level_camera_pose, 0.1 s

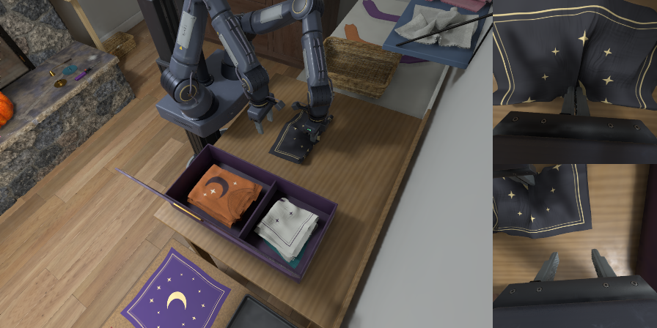R -13 825 755, 9 100 2, -55 7 -83, 59. L 177 922 753, 0 100 0, 59 0 81, 2. Base. Camera 936, -9 82 57, 99 10 0
R497706439509600502445507417059 L544731438500600500559500581002 B500500500

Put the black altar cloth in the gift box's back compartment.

R500707441508600501444506417059 L544730438499600500559500581002
